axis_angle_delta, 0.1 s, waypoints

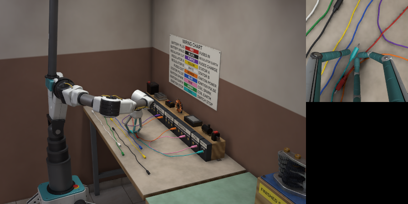R 459 -246 12, 3 36 -93, 100 -8 0, 15, tips 0 -27 199, 7 5 200, -6 3 198. Base. Camera -430 -2183 997, 44 83 -34, 88 -47 0

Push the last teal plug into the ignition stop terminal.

position: 0.0 -0.1 -0.3; rotation: -1.00 -0.01 0.05 0.4; gripper: 1.2; thumb: 0.0 0.5 0.0; index: -0.5 -0.3 0.0; middle: 0.2 -0.1 0.1
base: 0.0 0.0 0.0
